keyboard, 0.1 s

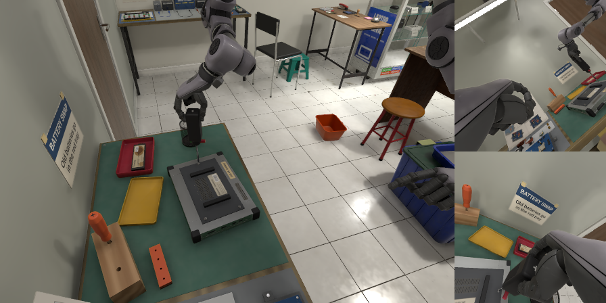R -111 438 660, 1 100 -3, -100 1 8, 35, tips 14 18 124, 22 68 126, 5 69 126, -12 43 56, -28 40 50. L 394 445 341, -68 73 -8, 73 68 8, 0, tips 33 -78 95, 26 -110 121, 5 -40 64, -11 -38 59, -27 -36 55. Base. Camera 688, 0 66 75, 100 0 0

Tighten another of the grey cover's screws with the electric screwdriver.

R> f3 x15
